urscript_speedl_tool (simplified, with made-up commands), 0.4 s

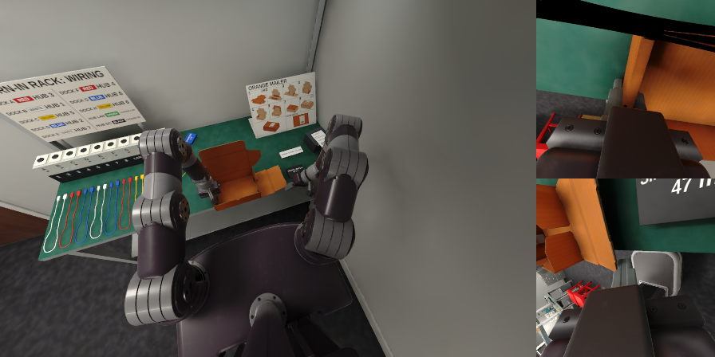R 101 838 429, -62 79 -4, 75 61 25, 0. L -273 835 372, 0 100 0, 95 0 32, 13. Base. Camera 1655, 0 86 50, 100 0 0

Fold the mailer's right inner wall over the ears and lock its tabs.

right: speedl(in_tool([0.049, -0.179, -0.079, -0.02, -0.01, -0.01]), a=5)
right: rq_move(255)
left: speedl(in_tool([0.000, 0.000, 0.000, 0.00, 0.00, 0.00]), a=5)
left: rq_move(244)
set_base([0.000, 0.000, 0.000])
